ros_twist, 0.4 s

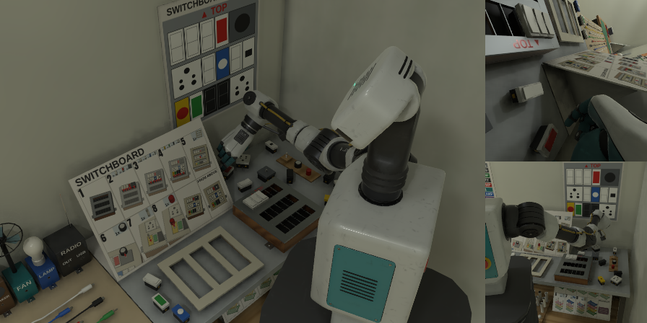R 519 -499 58, 45 -4 -89, 8 100 0, 35, tips 15 12 124, 15 81 125, 6 44 74, -10 40 66, -21 39 60. Base. Camera -37 599 1051, 33 -71 -63, -91 -42 0

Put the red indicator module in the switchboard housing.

twist: {linear: {x: -0.001, y: 0.002, z: -0.013}, angular: {x: 0.00, y: 0.00, z: 0.00}}
gripper: {position: 0.035}
thumb: {thumb_x: 0.000, thumb_y: 0.000, thumb_z: 0.000}
index: {index_x: 0.000, index_y: 0.000, index_z: 0.000}
middle: {middle_x: 0.000, middle_y: 0.000, middle_z: 0.000}
ring: {ring_x: 0.000, ring_y: 0.000, ring_z: 0.000}
little: {little_x: 0.000, little_y: 0.000, little_z: 0.000}
cmd_vel: {linear: {x: 0.000, y: 0.000}, angular: {z: 0.000}}
